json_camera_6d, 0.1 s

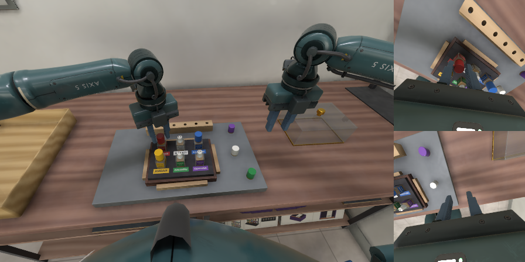R 219 -14 469, 0 70 71, 100 -7 7, 34. L -107 15 505, 0 70 72, 88 -33 33, 29. Base. Camera 481, 0 -70 -71
{"right": {"position": [0.219, -0.014, 0.469], "rotation": [-0.098, -0.708, 0.699, 0.995, -0.067, 0.072], "gripper": 0.034}, "left": {"position": [-0.107, 0.015, 0.505], "rotation": [-0.470, -0.632, 0.616, 0.883, -0.334, 0.330], "gripper": 0.029}, "base": [0.000, 0.000, 0.000]}

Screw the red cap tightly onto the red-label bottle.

{"right": {"position": [0.219, -0.014, 0.469], "rotation": [-0.098, -0.707, 0.701, 0.995, -0.068, 0.071], "gripper": 0.034}, "left": {"position": [-0.107, 0.015, 0.505], "rotation": [-0.839, -0.387, 0.382, 0.544, -0.602, 0.585], "gripper": 0.029}, "base": [0.000, 0.000, 0.000]}
